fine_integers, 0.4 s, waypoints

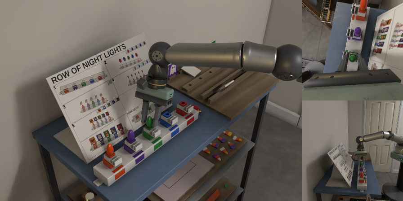R 762 194 962, 6 33 -94, 98 -17 0, 30. Base. Camera 493 1015 1703, 24 -76 -61, -95 -30 0
76232,19395,96201,-22190,-18616,-3890,3042,0,0,0

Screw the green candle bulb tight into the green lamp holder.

76209,19455,96146,-20888,-19838,-3712,1551,31,-16,-5
